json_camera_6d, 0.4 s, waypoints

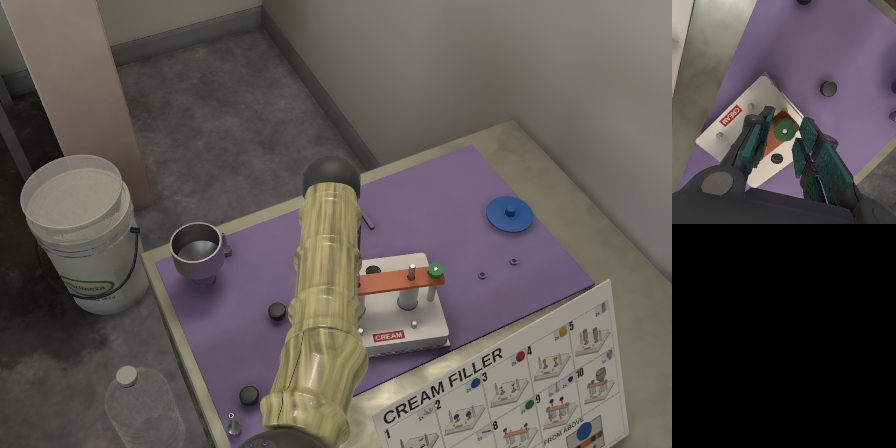R -6 91 1198, 0 64 77, -65 -58 48, 35. Base. Camera 1132, 0 -64 -77
{"arm": {"position": [-0.006, 0.091, 1.198], "rotation": [-0.757, 0.504, -0.415, -0.653, -0.585, 0.481], "gripper": 0.035}, "base": [0.000, 0.000, 0.000]}

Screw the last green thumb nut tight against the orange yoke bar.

{"arm": {"position": [-0.008, 0.093, 1.201], "rotation": [-0.757, 0.504, -0.415, -0.653, -0.585, 0.481], "gripper": 0.035}, "base": [0.000, 0.000, 0.000]}
